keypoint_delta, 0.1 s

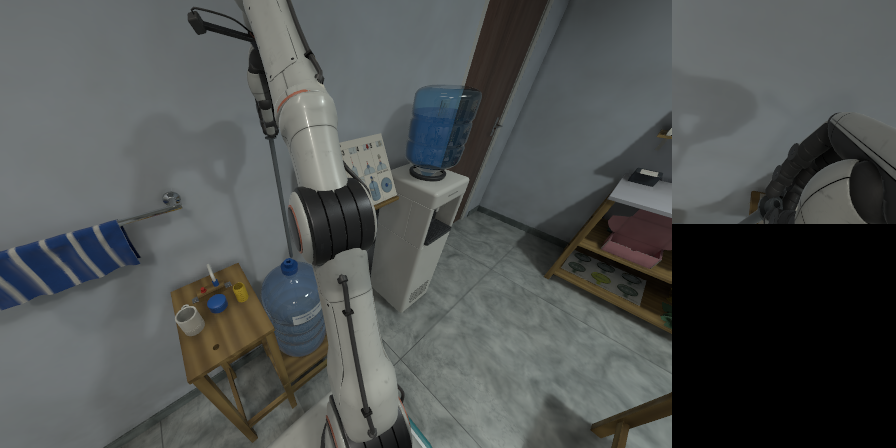R -179 155 647, 1 100 0, -26 0 96, 6, tips 22 52 177, 34 82 178, 9 75 178, -15 61 79, -31 59 72. Base. Camera 698, 0 60 80, 100 0 0

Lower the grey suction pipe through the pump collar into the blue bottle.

R501500501498500506501500495t502510497i498490497m500500500r500500499l501499501 B500500500
